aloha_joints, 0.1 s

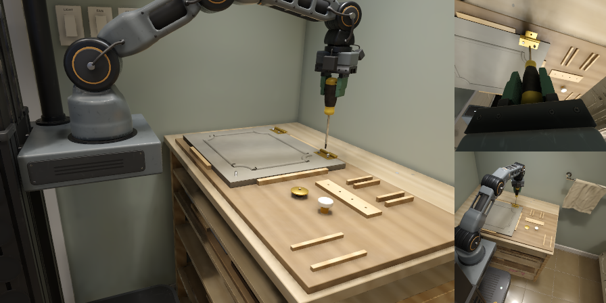R joints 9 52 52 0 76 -35, 656 -91 220, -1 0 -100, 44 -90 -1, 32. Torso joints 531. Base. Camera 50 -822 362, 36 87 -33, 93 -37 1
[0.151, 0.916, 0.908, 0.000, 1.327, -0.610, 0.34, 0.531, 0.000, 0.000, 0.000]

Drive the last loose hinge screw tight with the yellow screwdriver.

[0.160, 0.924, 0.895, 0.003, 1.336, -1.082, 0.01, 0.531, 0.000, 0.000, 0.000]
